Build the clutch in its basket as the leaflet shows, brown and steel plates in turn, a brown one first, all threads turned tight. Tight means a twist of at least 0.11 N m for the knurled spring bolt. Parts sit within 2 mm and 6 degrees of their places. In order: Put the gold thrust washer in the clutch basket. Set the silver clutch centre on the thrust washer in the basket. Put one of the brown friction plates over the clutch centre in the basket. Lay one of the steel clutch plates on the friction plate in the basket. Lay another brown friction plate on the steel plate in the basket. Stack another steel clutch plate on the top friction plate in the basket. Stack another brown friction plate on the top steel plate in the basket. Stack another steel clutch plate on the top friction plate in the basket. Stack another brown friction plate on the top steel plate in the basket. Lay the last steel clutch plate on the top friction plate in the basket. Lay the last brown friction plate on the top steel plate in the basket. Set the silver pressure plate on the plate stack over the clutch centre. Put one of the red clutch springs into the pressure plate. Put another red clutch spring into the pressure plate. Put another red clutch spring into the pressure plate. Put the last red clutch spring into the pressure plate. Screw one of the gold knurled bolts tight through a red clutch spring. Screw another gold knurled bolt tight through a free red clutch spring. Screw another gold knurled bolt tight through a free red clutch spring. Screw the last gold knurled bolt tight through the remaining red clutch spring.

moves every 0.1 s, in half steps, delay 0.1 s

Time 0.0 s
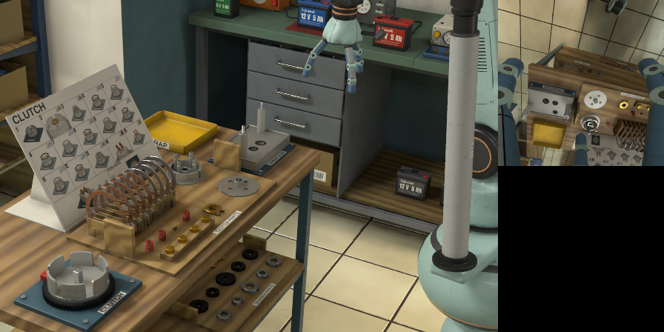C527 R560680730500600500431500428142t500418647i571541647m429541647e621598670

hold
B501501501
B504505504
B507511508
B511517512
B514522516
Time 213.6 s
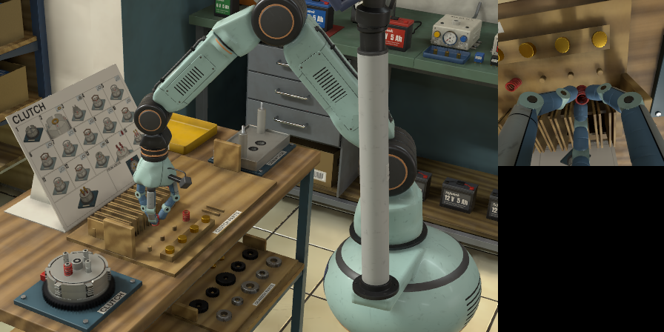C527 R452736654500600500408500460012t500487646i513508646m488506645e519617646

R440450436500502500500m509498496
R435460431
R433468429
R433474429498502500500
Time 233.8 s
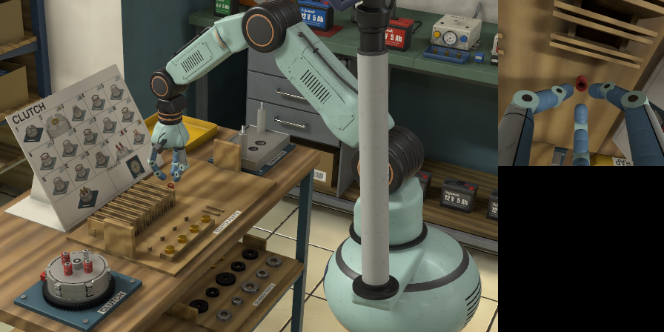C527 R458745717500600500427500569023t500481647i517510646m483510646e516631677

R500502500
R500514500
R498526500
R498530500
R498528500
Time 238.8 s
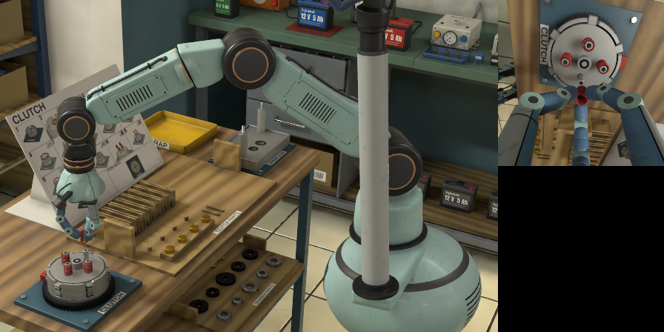C527 R422726615500600500432500573012t500487646i512507646m487508646e502633629

R500506500
R498514498
R498520496
R500520496
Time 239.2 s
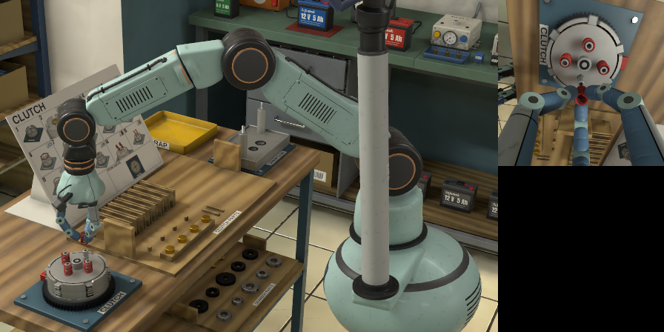C527 R421728615500600500432500573012t500487646i512507646m487508646e502634629

R500514500
R502508504
R502506504
R500504502
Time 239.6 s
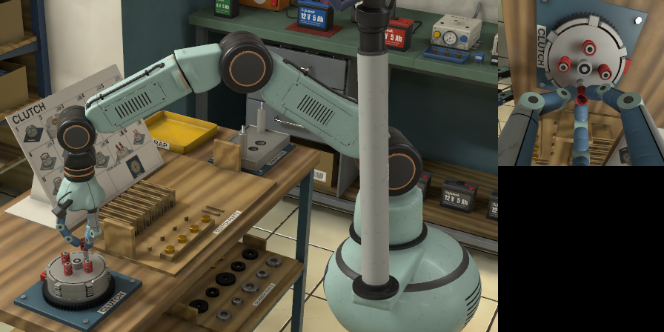C527 R422731615500600500432500573012t500487646i512507646m487508646e501635629

R498506500
R500506500
R500504500
hold
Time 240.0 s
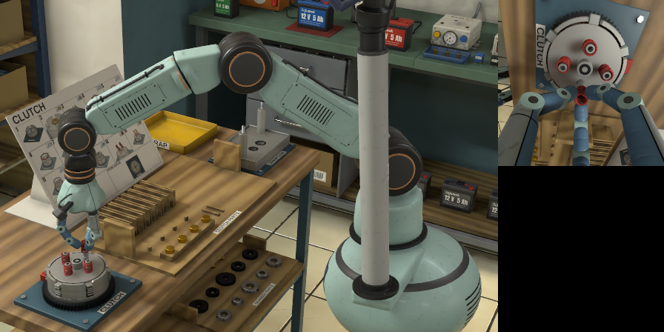C527 R422732615500600500432500573012t500487646i512507646m487508646e501635629

hold
R500510498
R500518498
R500522500
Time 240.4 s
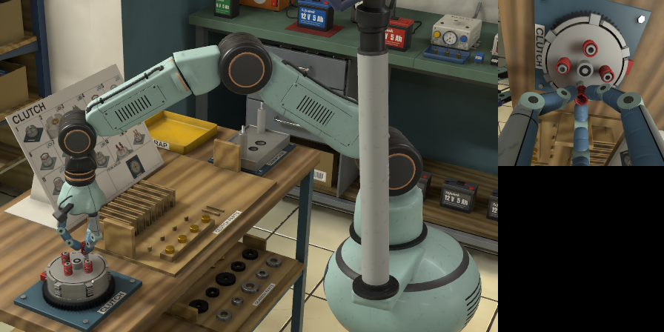C527 R422734615500600500432500573012t500487646i512507646m487508646e500636629

R500522500t500507497i493495497m507495497
R500514500t500502499i498498499m502498499
Rt500499500i501500500m499501500
Rt500497500i503501500m497502500
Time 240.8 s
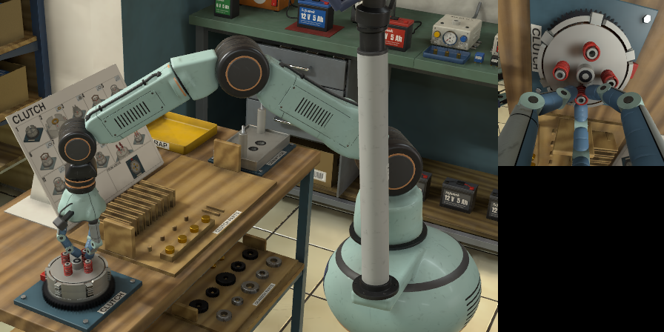C527 R422737615500600500432500573014t500486647i513508647m486508646e499637629

Rt500496500i503502500
Rm498501500
Rt500497500
hold
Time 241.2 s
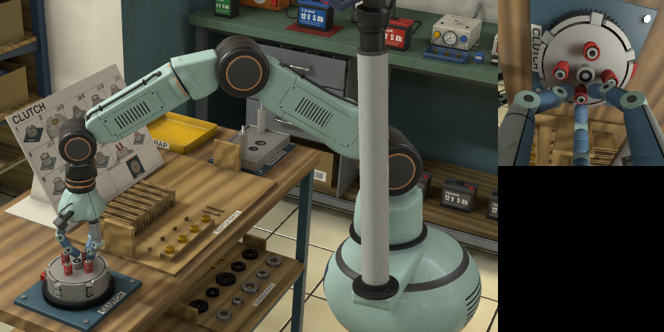C527 R422737615500600500432500573021t500482647i516509646m484510646e500637629

hold
hold
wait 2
R500488500502498500500
R502474502502494500500t500498500i502501500m499501500
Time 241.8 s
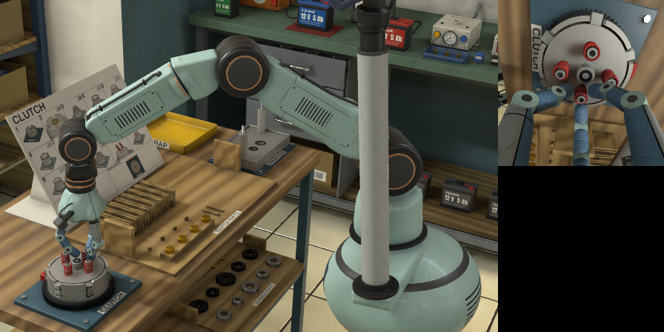C527 R422736615500600501431500573022t500481647i516509646m483510646e500637628

R512466507500476500500i502501500m498501500
R523464516500458498500i502501500
R540466527500440498500
R560474538500424498500
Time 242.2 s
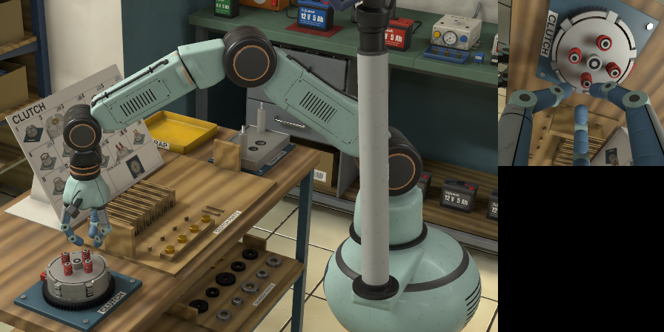C527 R427728618500600501413500549026t500479647i518511647m482511646e505629631

R573490547500422500500
R581502554500422500500
R581514554500424498500
R579522551500422498500
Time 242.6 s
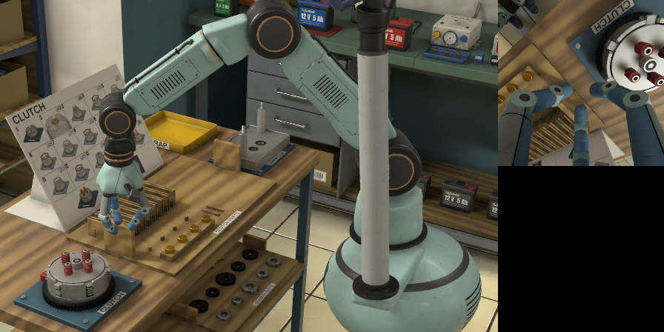C527 R443728629499600500400499493026t500479647i518511647m482511646e517618637

R579532551500416498500
R575538549500412498500
R559542540502408498500
R542542529502406498500
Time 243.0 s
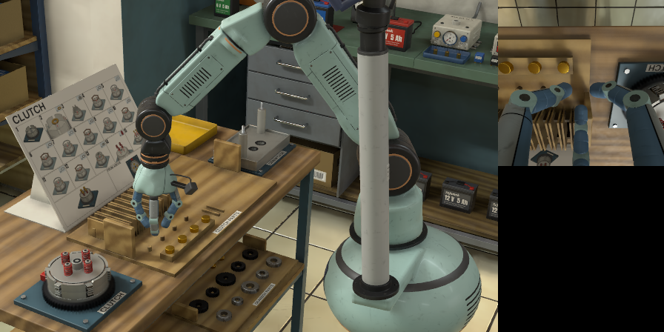C527 R459736639499600500425499434026t500479647i518511647m482511646e523613641

R529542518500408498500
R515538509500418500500
R508528505502440500500
R502516502502462500500
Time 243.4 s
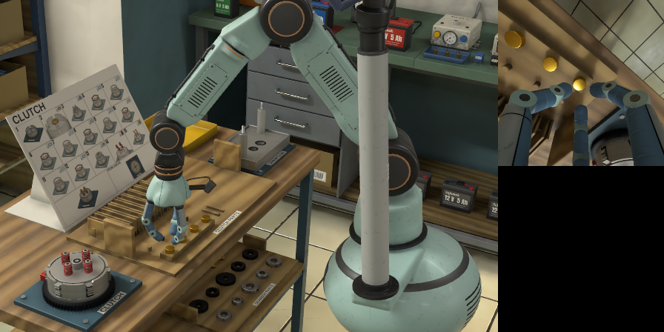C527 R463744642500600500475500403026t500479647i518511647m482511646e520615643

R500508500500482500500
hold
hold
R500500500500500500500
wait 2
R500512500
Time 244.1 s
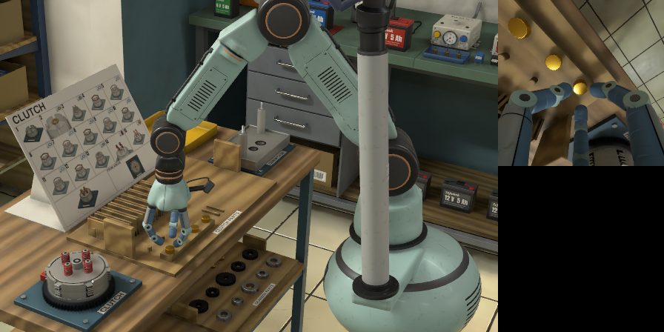C527 R463745642500600500483500401026t500479647i518511647m482511646e520615643

R498524500
R498528502500498498500
R498526502
R500516500
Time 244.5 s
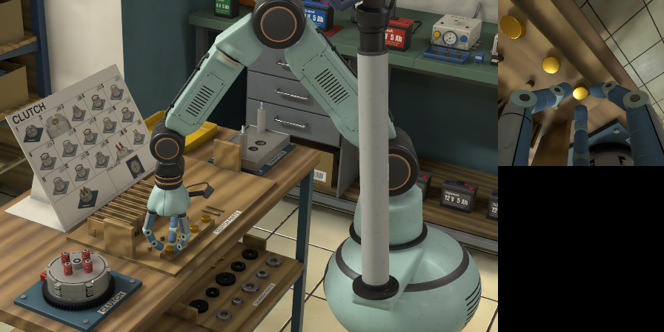C527 R463750642501600500484500401026t500479647i518511647m482511646e516618643

hold
hold
Rt500505500i496498500m504498500
hold
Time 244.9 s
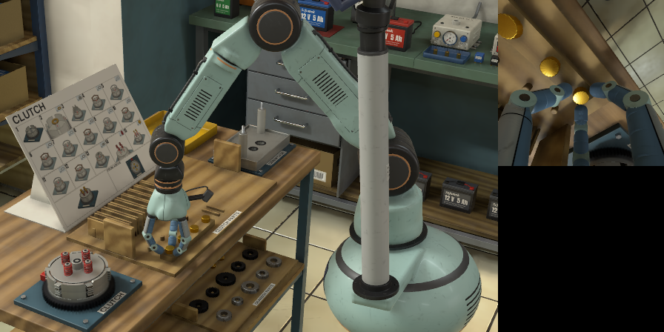C527 R463751642501600500484500401025t500479647i518510647m482510646e516619643

Rt500505500i496497500m504498500
Rt500505500i500499500m504498500
Rt500501500i498499500m500499500
Rt500505497i492496496m506496496
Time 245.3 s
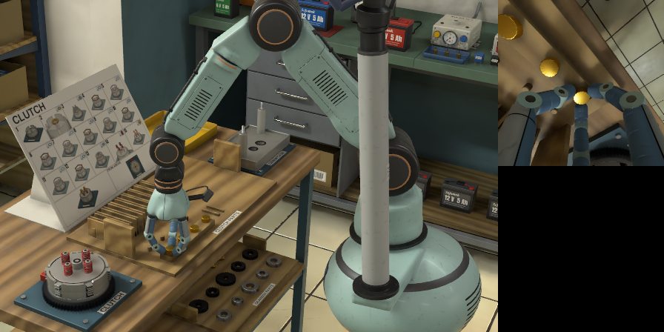C527 R463751642501600500484500401019t500484647i516509647m485509647e516619643

Rt500510495i486492493m512492493
Rt500513494i482490490m516491491
Rt500512494m515491492
hold
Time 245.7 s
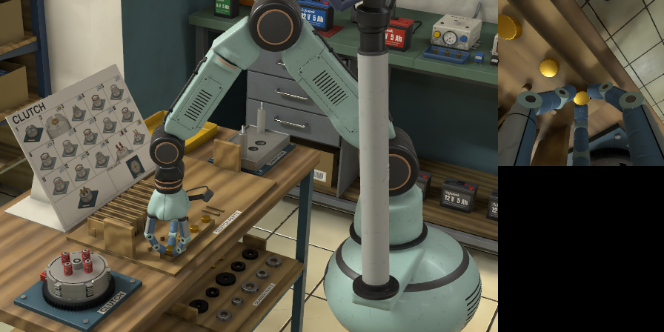C527 R463751642501600500484500401016t500485646i515509647m487508646e516619643

Ri482490490
hold
hold
R498490500
R496476498500498502500
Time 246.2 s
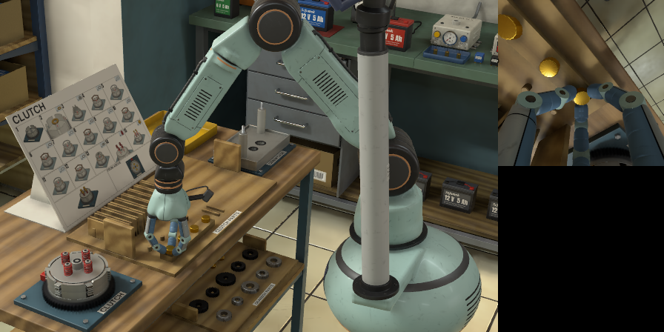C527 R463750642501600500484500401015t500485646i514508646m486508646e516618643

R487468489500484502500t500509495i486493492m512493493
R475468478500468500500t500508496i488494493m511494494
R456462465500454500500i489494494m510494495
R441458452500448500500
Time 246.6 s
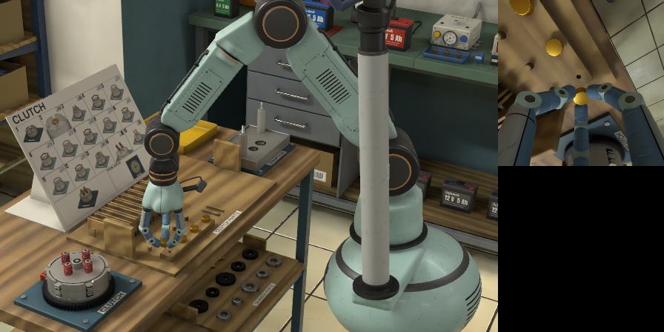C527 R457743638500600500506500400016t500485646i514508646m486508646e518617641

R434456443500450500500i488494494m511494494
R430458439500454500500
R426460439500456500500i489495494m510494494
R428464439500456500500i488494494m511494494
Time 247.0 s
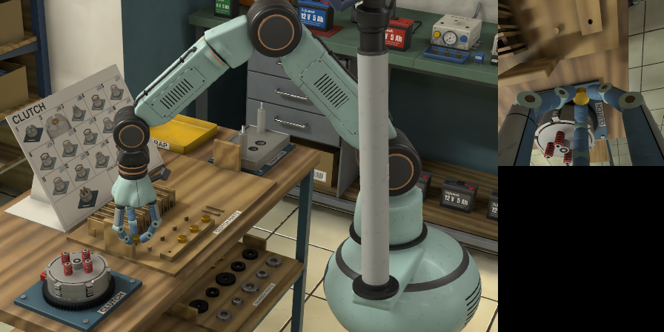C527 R442733625501600500541500409016t500485646i514508646m486508646e513621635

R426462439500454500500t500510496i486493493m513493493
R426464439500452500500t500511495i485492492m514492492
R426468439498446502500i484492491m515491492
R428472439498436502500t500511494
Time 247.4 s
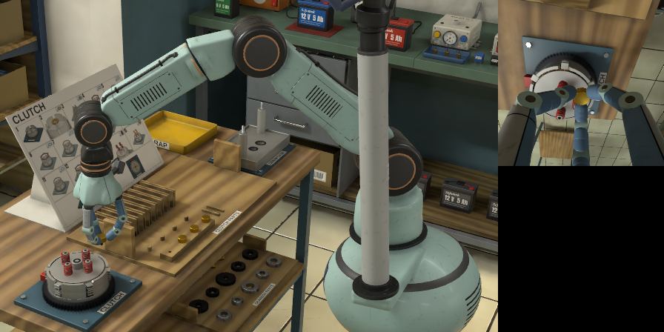C527 R426726611501600500572500430015t500485646i514508646m486508646e505630628

R437480448500426502500
R451490461500420502500
R470502476500426500500
R489512489500442500500
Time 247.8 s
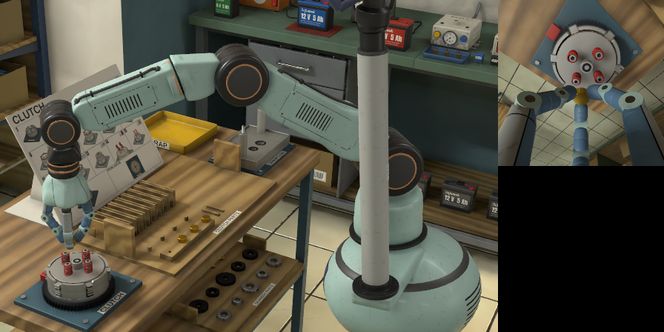C527 R415723603501600500598499479015t500485646i514508646m486508646e498641622

R496518498498466502500
R498518500498486502500
R500512500t500509496i487493493m513493493
R500506500t500507497i489494494m511494494
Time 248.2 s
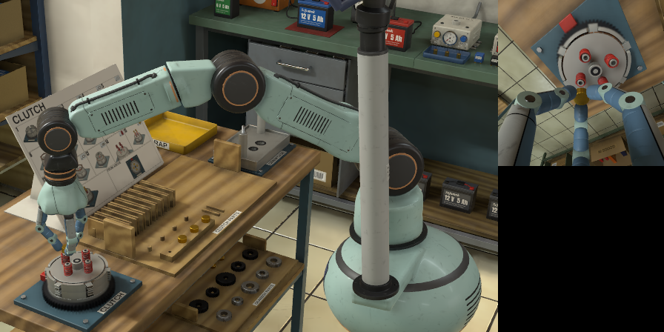C527 R415727602500600500600500496015t500485646i514508646m486508646e497642622

hold
hold
hold
R500506500
R498512502
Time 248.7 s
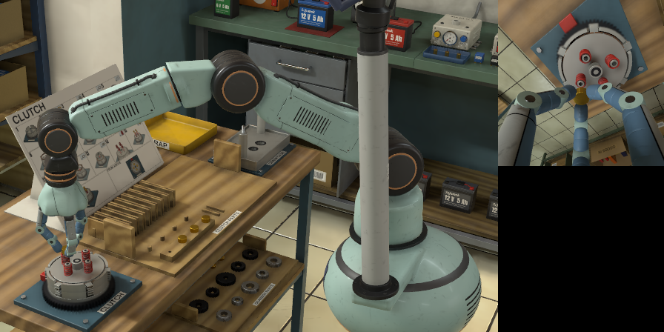C527 R415727602500600500600500495016t500485646i514508646m486508646e497642622

R498516504
R498516502502500500500
R500514500
R502510496
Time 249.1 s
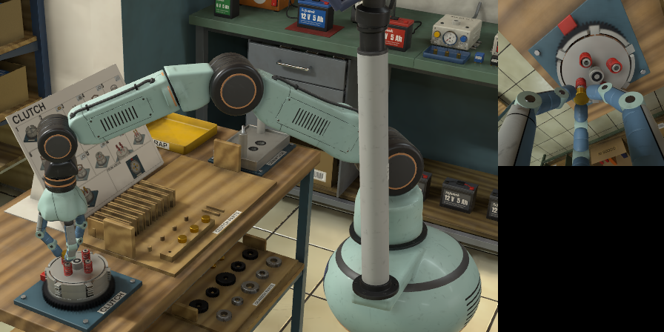C527 R414731603500600501600500495016t500485646i514508646m486508646e496644622

R502506496
R500504498
R500508500
R500510500
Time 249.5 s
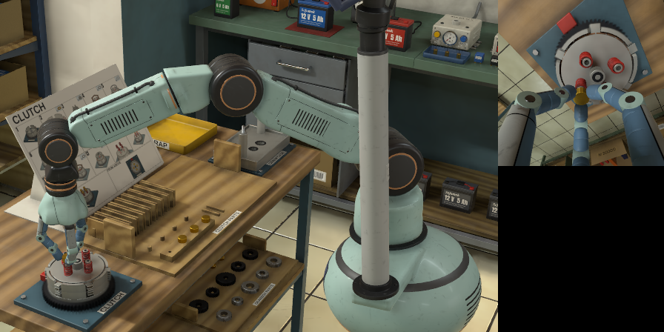C527 R415732602500600501600500495016t500485646i514508646m486508646e496644622

R500508500
hold
Rt500509496i488494494m512494494
Rt500511495i487493493m514493492
R500502500500508500500t500512494i485492492m515492491
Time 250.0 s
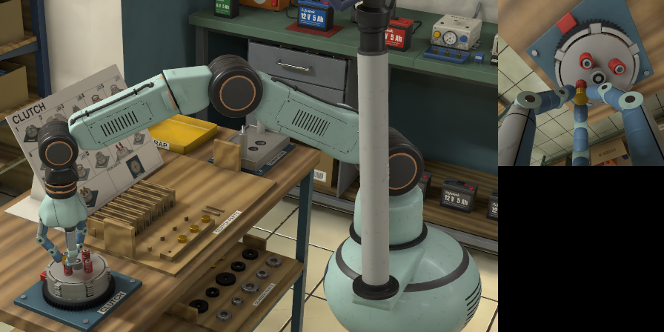C527 R415733602500600501600500495015t500484646i514508646m486508646e496645622

R500502500500548500500
R500502502500592500500
R500502502498614500500
R500502500498618500500
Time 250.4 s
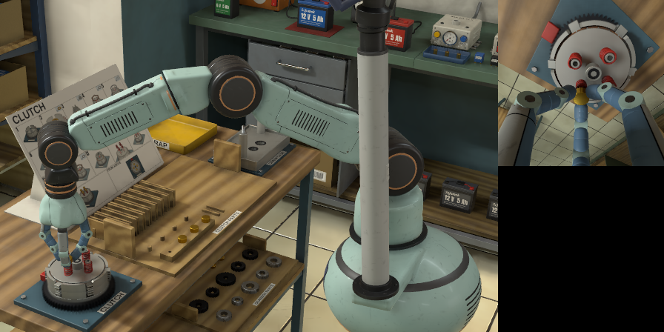C527 R415733602500600500581500442015t500485646i514507646m487508645e496645622

R500502500500618500500
R500502500500618500500
R500502500500618500500
R500502502500620500500
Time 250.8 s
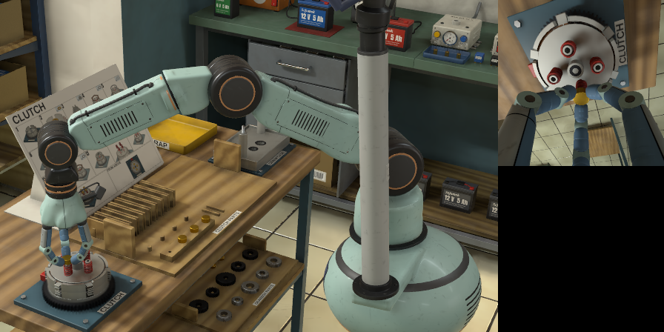C527 R415733602500600500507500400015t500485646i514507646m487508645e496645622

R500502500500620500500
R500502500500618500500
R500502500500618500500
R500502500500618500500
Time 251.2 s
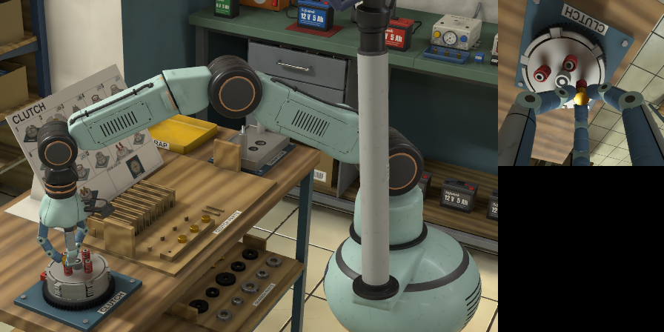C527 R415733602500600500427500432015t500485646i514507646m487508645e496645622

R500502500500620502500
R500502500500620502500i484494492m514490492
R500502500500618500500
R498502500500616500500
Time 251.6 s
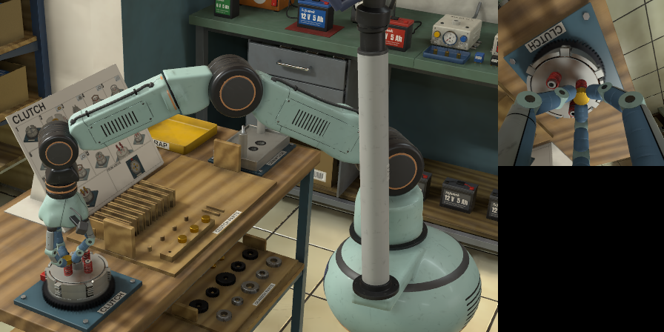C527 R415733602500600500401500514015t500485646i514508646m486508646e496645622

R498504502500616500500
R500504502500618502500
R500502502500620502500
R500502502500618500500
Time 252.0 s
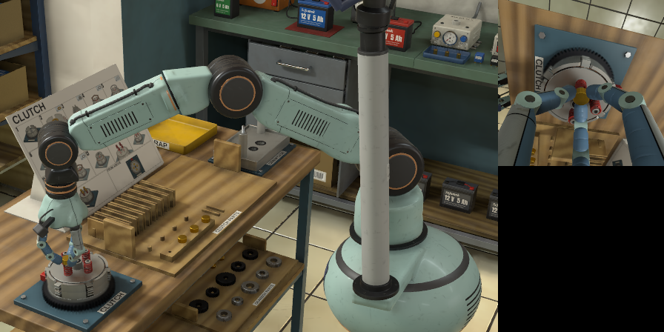C527 R415733602500600500448500586015t500485646i514508646m486508646e496645622

R500504502500618500500
R500504502500618500500
R500502502500620500500
R500504502500616500500
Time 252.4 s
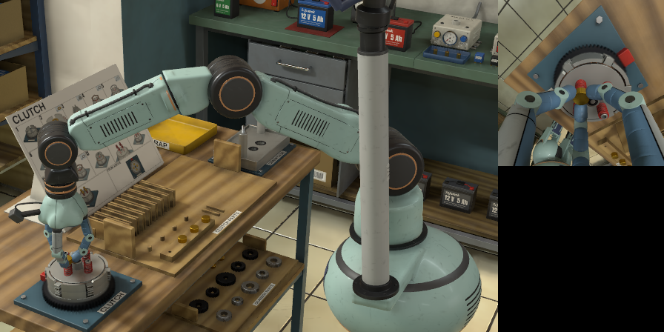C527 R415733602500600500533500594015t500485646i514508646m486508646e496645622

R500504502500618500500
R500504502500610500500t500509496i489495494m512493494
R500504502500572500500t500503499i496498498m504498498
R500502502502518500500t500499500i501501500m499500500
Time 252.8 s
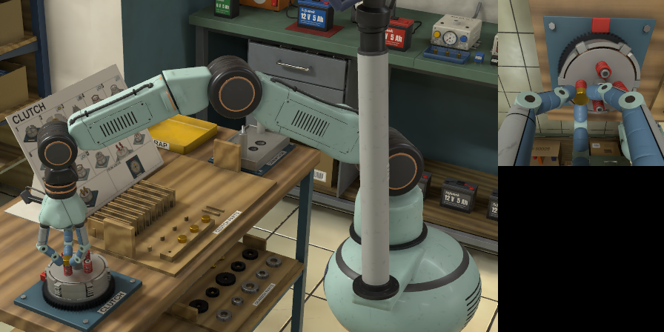C527 R415733602500600500588500547016t500484646i514508646m486508646e496645622

R500498502502456500500t500497500i503502500m497501500
R500494500500406500500m498501500
R500494500500384500500
R500496500500380500500
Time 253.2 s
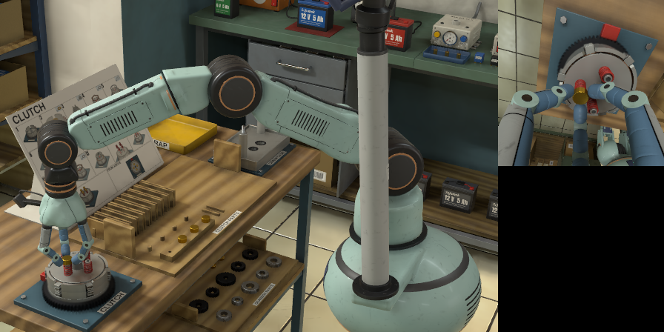C527 R415732602500600500550500587022t500481646i516510646m483509646e496645622

R500498500500380498500t500499500
R500500500500382498500
R500502500500380500500m500501500
R500500500500382500500t500499500i501500500m499501500
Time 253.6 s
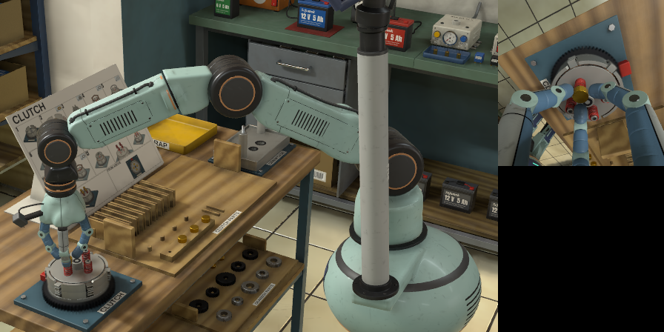C527 R415732602500600500464500593023t500480646i517510646m483509646e496645622

R500498500500380500500
R500500500500382498500i501501501
R500500500500382498500
R500500500500380500500t500499500
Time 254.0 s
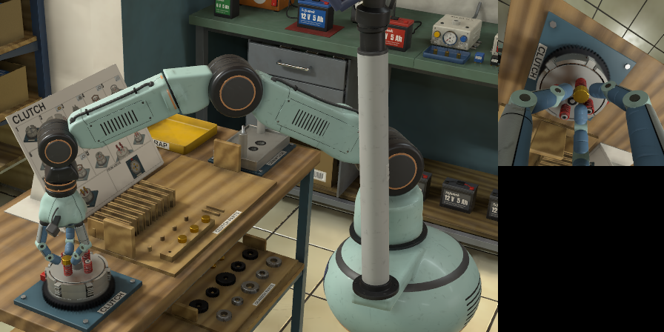C527 R415732602500600500405500530025t500480646i518511647m482510646e496645622

R500500500500380500500
R500500500500382498500
R500500500500382498500
R500500500500382500500
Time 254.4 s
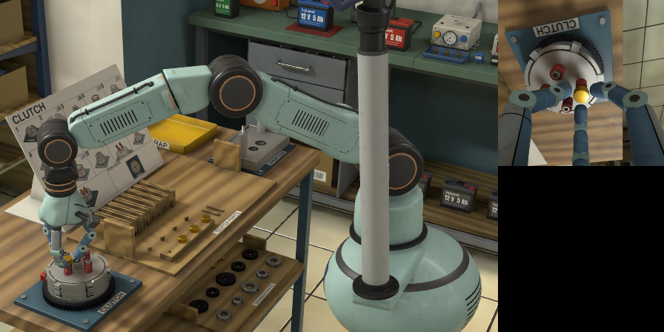C527 R415732602500600500417500444026t500479646i518511647m482510646e496645622

R500500500500382500500
R500500500500382500500
R500502500500380500500
R500500500500382500500
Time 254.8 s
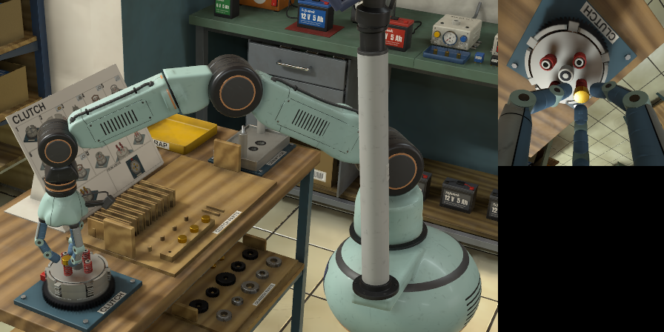C527 R415732602500600500492500400026t500479646i518511647m482510646e496644622

R500500500502382500500
R500500500502380500500
R500504500500378500500
R500506500500388498500t500504501i495497500m503498501
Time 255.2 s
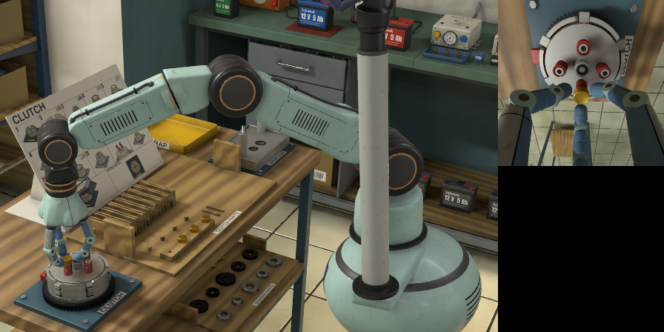C527 R415732602500600500572500431026t500479646i518511647m482510646e496645622

R500506500500428500500
R500502500500480500500t500505500i495497500m504498500
R500502500500544500500t500506500i499499500m505497500
R500502500500594500500t500502499i498499499m502499499
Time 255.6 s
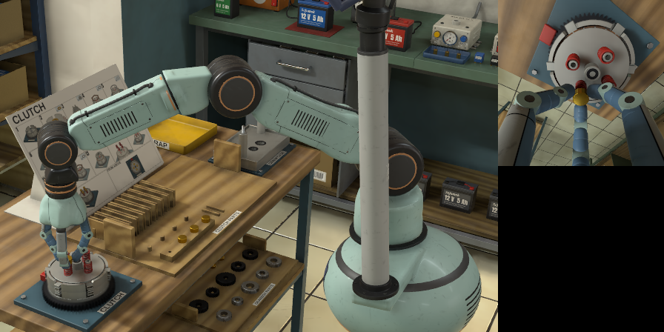C527 R415733602500600500583500445018t500483647i515508647m485509647e496645622

R500502500500616500500t500505497i491496496m507495496
R500502500500620500500t500510495i485492492m513491492
R500502500500620500500t500513493i481490489m517489489
R500500500500620500500m516489490
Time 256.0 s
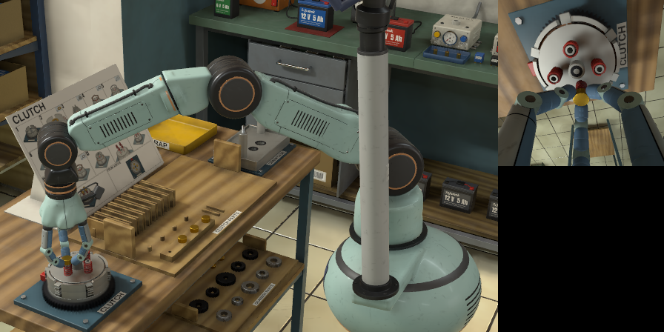C527 R415733602500600500511500401015t500484646i514507647m486508646e496645622

R500500500500620500500i482492490
R500500500500618502500
R500500500500620502500
R500500500500620500500
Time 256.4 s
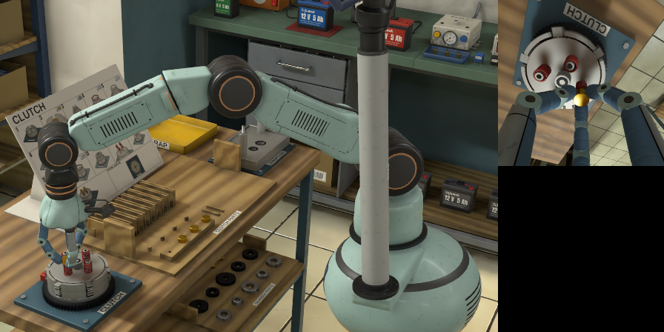C527 R415734602500600500429500430015t500485646i514508647m486508646e496645622

R498500502500618500500
R498500502500618500500
R500500500500618500500
R500500500500622500500
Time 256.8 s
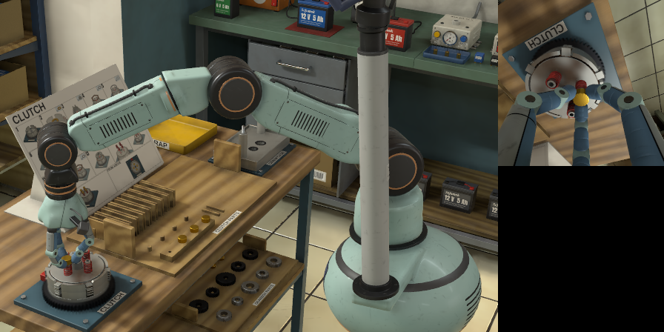C527 R415734602500600500401500512015t500485646i514508647m486508646e495645622

R500500502500618502500
R500500502500618502500
R500500500500620500500
R500500500500620500500
